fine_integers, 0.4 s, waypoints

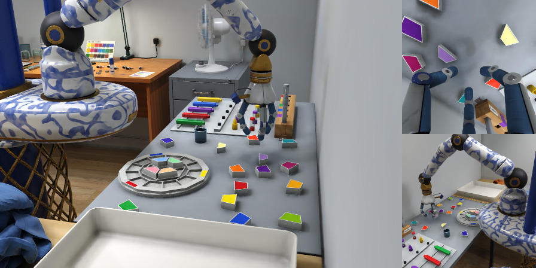R 576 126 851, -1 1 -100, -34 94 1, 47, tips 0 -32 146, 27 16 147, -27 15 147. Base. Camera 695 -976 1253, -24 91 -35, 97 25 -1
57646,12585,85085,5409,-30900,-161,4713,0,-3177,14626,2704,1595,14695,-2747,1547,14687,0,0,0

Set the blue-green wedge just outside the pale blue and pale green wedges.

65420,20131,84244,4534,-31044,9,4737,0,-3186,14624,2690,1598,14701,-2791,1575,14671,0,-1,0
